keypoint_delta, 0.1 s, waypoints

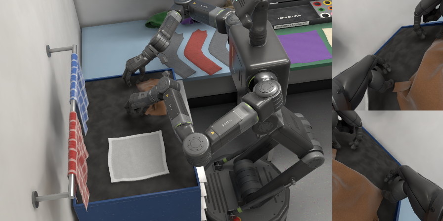R -228 1307 1456, -22 97 -9, -89 -24 -38, 24, tips 15 27 124, 23 67 125, 7 67 125, -10 40 66, -22 39 59. L -205 1306 1267, -23 97 3, 96 23 -13, 24, tips 15 -27 124, 24 -66 126, 6 -67 125, -10 -41 66, -22 -39 60. Base. Camera 2286, -4 72 70, 100 6 0

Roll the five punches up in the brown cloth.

R490501502504502501496500498t501499500i501501500m500500500r500500500l500500499 L490501496505501501497500503t501500500i500500500m500500500r500500500l501500499 B500500500
